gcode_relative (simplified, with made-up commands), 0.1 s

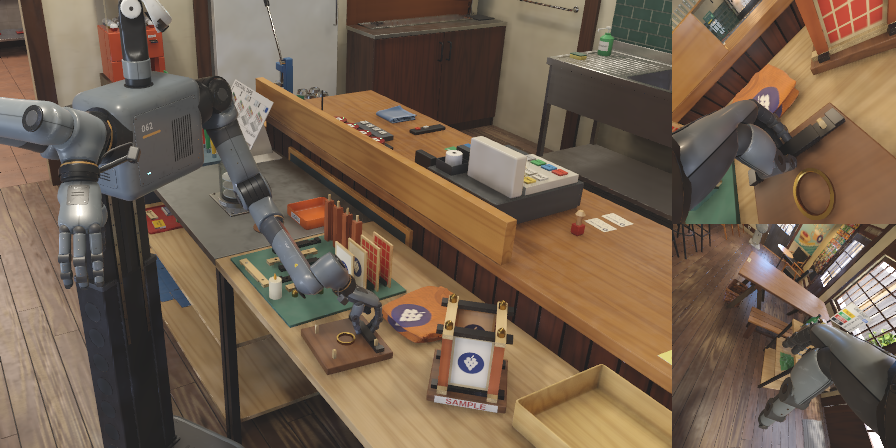R 417 -503 554, 0 -1 -100, 64 -77 0, 96, tips 17 -13 122, 29 106 123, 6 107 125, -18 107 121. L 571 224 43, -1 -1 -100, -63 -78 1, 19, tips 17 -28 124, 25 -64 124, 6 -63 125, -14 -43 56. Base. Camera 1273 -1203 1149, -44 78 -45, 87 50 2

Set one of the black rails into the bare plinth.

T2 G91 G1 X0.0 Y0.0 Z0.0 A0.0 B0.0 C0.0 S5.0
